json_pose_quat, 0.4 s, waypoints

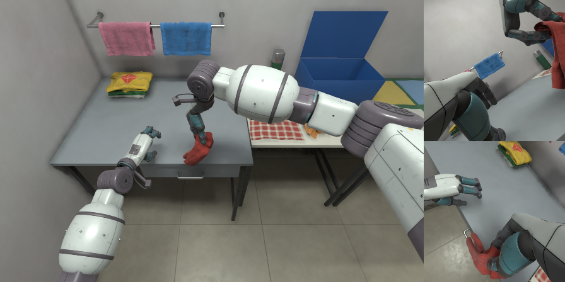R 635 40 963, -40 -21 -89, 80 40 -45, 4, tips 21 43 154, 30 68 156, 6 66 155. L 688 245 865, 68 -15 -72, -70 16 -70, 55, tips 22 -20 153, 30 -95 154, 6 -96 154. Base. Head 0 49. Camera 114 2 1542, 66 0 -75, 0 -100 0
{"right": {"position": [0.635, 0.040, 0.963], "rotation": [0.120, -0.511, -0.828, 0.198], "gripper": 0.004, "thumb": [0.021, 0.043, 0.154], "index": [0.030, 0.068, 0.156], "middle": [0.006, 0.066, 0.155]}, "left": {"position": [0.688, 0.245, 0.865], "rotation": [0.235, -0.579, 0.723, -0.295], "gripper": 0.055, "thumb": [0.022, -0.020, 0.153], "index": [0.030, -0.095, 0.154], "middle": [0.006, -0.096, 0.154]}, "base": [0.000, 0.000, 0.000], "head": [-0.001, 0.849]}

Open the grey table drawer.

{"right": {"position": [0.633, 0.040, 0.963], "rotation": [0.119, -0.506, -0.831, 0.198], "gripper": 0.000, "thumb": [0.023, 0.062, 0.148], "index": [0.029, 0.055, 0.151], "middle": [0.006, 0.060, 0.152]}, "left": {"position": [0.686, 0.244, 0.866], "rotation": [0.237, -0.579, 0.723, -0.294]}, "base": [-0.094, -0.052, -0.002], "head": [0.012, 0.834]}
